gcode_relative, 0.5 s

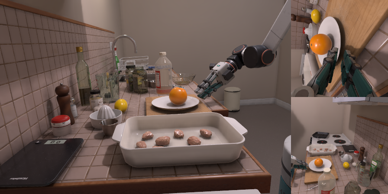R 325 -342 61, 78 25 -57, -54 -18 -82, 17. Camera 553 554 291, 2 -97 -25, -100 -1 -7

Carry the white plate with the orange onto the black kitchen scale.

G91 G1 X20.4 Y7.0 Z-15.3
